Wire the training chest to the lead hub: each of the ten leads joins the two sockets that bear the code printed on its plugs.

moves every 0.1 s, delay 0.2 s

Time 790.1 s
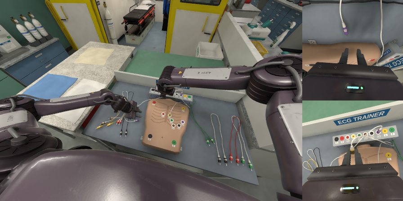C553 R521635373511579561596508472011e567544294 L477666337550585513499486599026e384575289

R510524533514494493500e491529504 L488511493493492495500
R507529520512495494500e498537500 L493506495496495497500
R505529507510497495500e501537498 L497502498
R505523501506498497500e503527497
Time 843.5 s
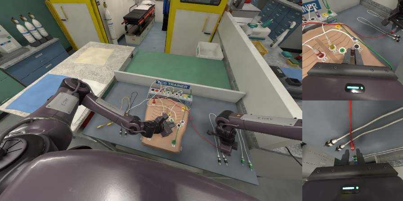C553 R616677277543584468559500581021e613561264 L534657317574557537544500410012e420579317

R499506501500500500478 L499514500e502510497
L499516500
R500500500 L499518500
hold
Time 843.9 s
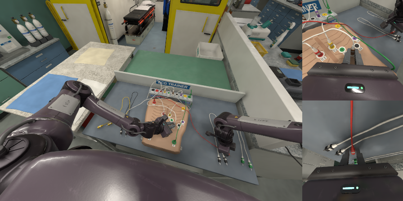C553 R617680278543584468559500581021e613563265 L535659317575555537544500410012e421582316

hold
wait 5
R501500501
hold
hold
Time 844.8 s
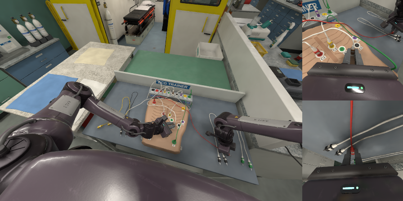C553 R617680278543584468559500581012e613563265 L535659318575555537545500410012e421582316

hold
R497492504503501502500 L499508500498500503510
R493481508507503504500 L499502500
R490471510509505504500 L500500500
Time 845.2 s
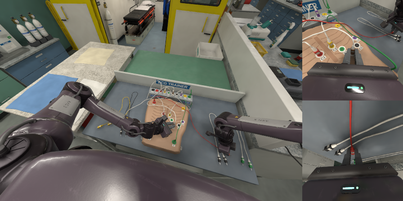C553 R617679279542585470559499581012e614562264 L534659317575555537545500410012e420582316

R486464513509505504500 L499500500
R481461518509505505500 L498500499
R478461522510506505500 L494499497499500502500
R474465526510506505500 L487493494497500505500
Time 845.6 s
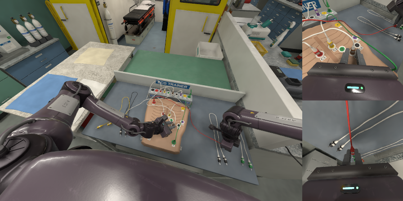C553 R610664285534592480565493575012e619552254 L534659317574557537545500410022e419581316

R472469529509505505500 L481486492495500509500
R470474531509505505500 L475477494494500512500
R468479532510505505500 L471471497493500514500
R467482533510505505500e491492515 L465471501492500515500
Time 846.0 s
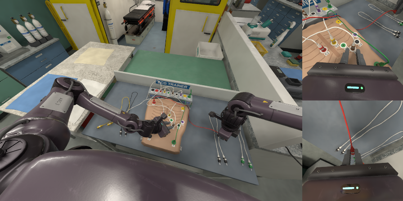C553 R599650297525596491572487568012e619547254 L526653314566568532545499410022e413573316

R466483534510506505500 L459475504492499515504
R464485533510506505500 L453485506492499515500
R462487531510505505500 L450495506492499516500
R460488529510505505500 L449502506492499516500e488481494
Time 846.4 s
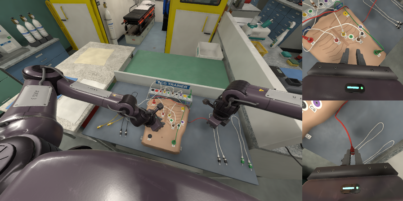C553 R584643313518598504579483559012e615544260 L509643316549584524545499411022e404560314

R459489528510505505500 L450507506492499515500e489486493
R458491527510505505500 L450510505491499515500e491489494
R457493526510505505500 L450511505491499515500
R456495524510505505500 L450510505492500515500
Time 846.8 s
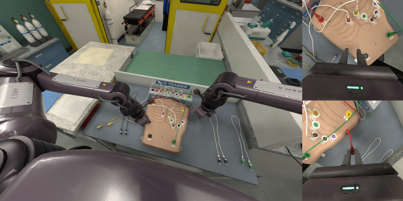C553 R566638326511598518585481550012e610544268 L488645319529595514547499412026e398553310

R455496523511505505500 L451510506492500515500
R454496522511505505500e478504521 L451510505492499515500
R454496521510506505500e475502521 L451511505492499515500
R454497521510506505500 L451512505493500515500
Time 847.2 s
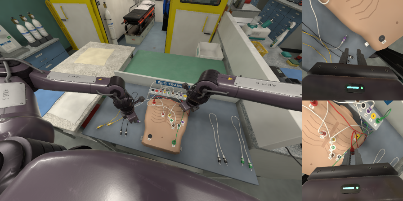C553 R547637337506594532590481540012e601546277 L467650321506600502548498412026e395552308

R453498521510505505500 L452514505493500515500
R454497521510505505500 L454516505492499514500e508501507
R455497522510505505500 L455520505492499514500e512503510
R456498523510505505500 L456522505493500515500e517507513
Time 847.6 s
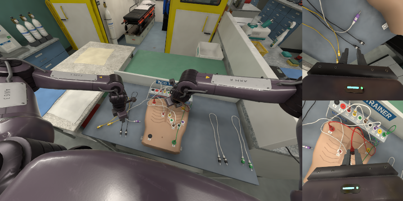C553 R527635346502589546594483529012e589548286 L446656324484598490549499413026e397552309

R458498526511505505500 L458524504493500515500
R464498532511505505500 L462524504492500515500
R472498539510505505500 L468522503492499514500
R486500545510505505500 L477517502494499512500
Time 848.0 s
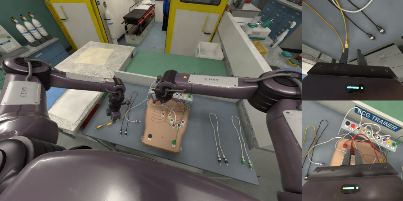C553 R509634359500581559597486519012e574552293 L427666326463590478549499413026e405556314

R498501548511505505500 L484512501496500510500
R507503547510505505500 L493505500
R512505547510505505500 L498501499
R512514541511505505500 L499500499500500500500
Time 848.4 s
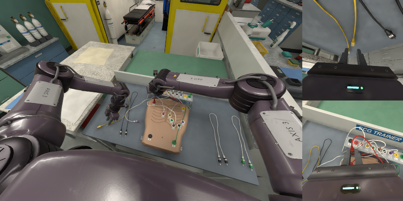C553 R506635380500571570599492509012e566557294 L420672327451582472550500413026e413562318

R510523533511504505500
R507528520509504504500
R505528509507503503500
R503522502504502502500
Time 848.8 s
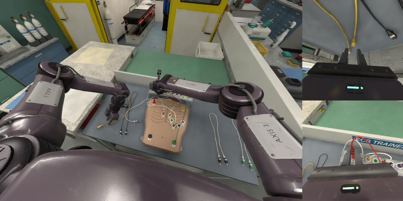C553 R510644395501561580600498501012e561566294 L420672327451582471550500413026e413562318

R501513499
R500506498
hold
hold
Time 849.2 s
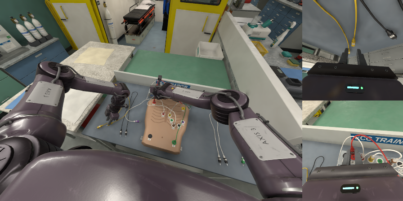C553 R510651396501558582600500499012e559571293 L420672327451582472550500413026e413562318

hold
hold
hold
R500500498 L500500498
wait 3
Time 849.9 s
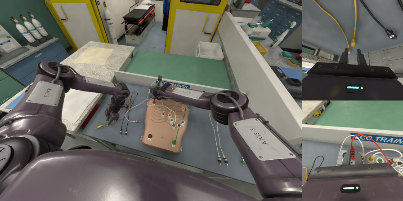C553 R510651395501558582600500499012e559571293 L420672327451582472550500413026e413562318

R500506499 L499506499500501500500
R500512499 L499512499500502501500
R500512499 L500514499
R500509499501500500500 L500513499
R499510498 L500509498
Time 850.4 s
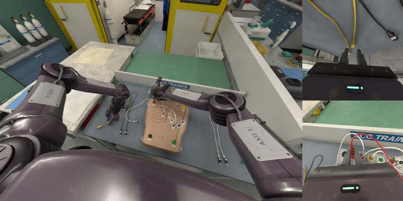C553 R511655395501558582600500499012e558574292 L420675327450582472548500413026e416565318

R500511497 L500505499500500499474
R500511497 L500502499
R500512497
R500513497 L500500500
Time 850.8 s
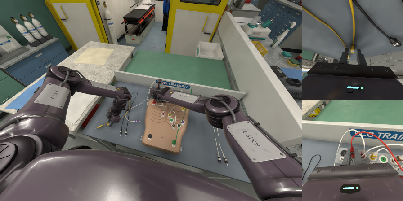C553 R510658396501556583600500499012e556576292 L420679327450582472548500413026e417566319

R500515498
hold
hold
hold
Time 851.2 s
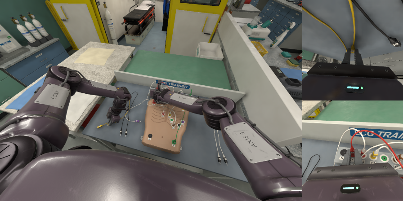C553 R510659397501555584600500498012e555578293 L420679328450582472548500413012e417567320

hold
hold
L499501503
hold
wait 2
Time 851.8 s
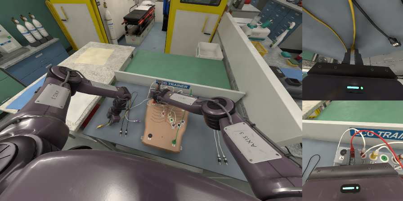C553 R510659397501555584600500498012e555578293 L420679328450582472549500413012e417567320

R500506498496499500510
R500501498 L501500501
R500500498497500500500 L504492502503499498500
R500499498 L509482503506498495500
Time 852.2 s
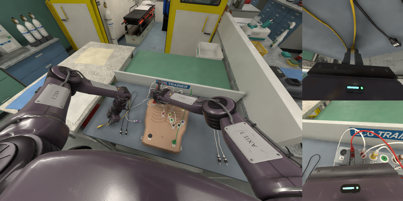C553 R510659396501556583600500499014e556577292 L420679328450582472549500413012e417566319

R499497495 L513471503507498493500
R499497491 L518464505507498492500
R501493486496501501500 L524462509507497492500e486476494
R504487481493502501500 L528463513507497492500
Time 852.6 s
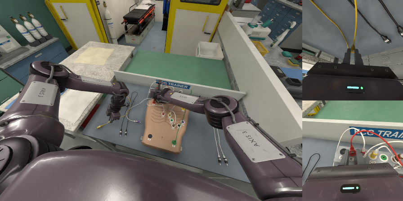C553 R510659394501557582600500499022e557576292 L426667330459589479551504414012e408558315

R510480476491502502500 L532467517507497492500
R517475472490502502500 L535472520508497492500e507478503
R525472472490503502500 L538478522508497492500
R529474471489503503504 L540481524508497492500
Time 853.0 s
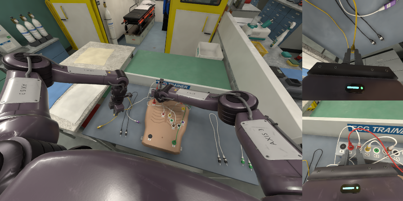C553 R515651384501567574600502496022e570569292 L440653337471595488556506417012e406549314

R532480470489502503500 L539484524507497492500
R533486468489502502500 L540484524508498492500
R534494466489503502500 L542485522508498492500
R535499465489503502500 L543486519508497491500
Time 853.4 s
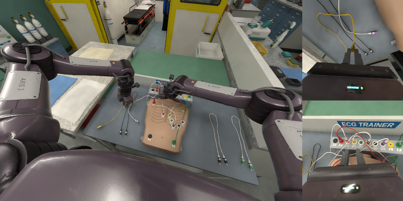C553 R528642371501578562599506492022e586562287 L458646348483599499560509421012e411545317

R535504465489503502500 L545488514508497491500
R535506465489503503500 L546489511508497492500e519497507
R535506466489503503500 L547491507508497492500e521497507
R535506466489503502500 L548492503508498492500
